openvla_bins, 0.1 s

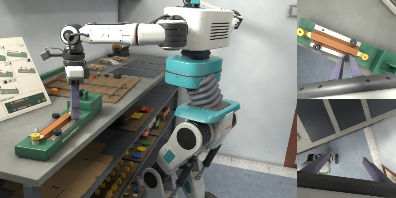R 223 -349 1895, -5 95 31, 72 -17 67, 128. L -243 50 1002, -5 95 30, -32 -30 90, 23. Base. Camera 428, 5 -95 -30

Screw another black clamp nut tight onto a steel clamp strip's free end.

128 128 128 128 128 128 255 127 128 128 126 169 141 0 128 128 128
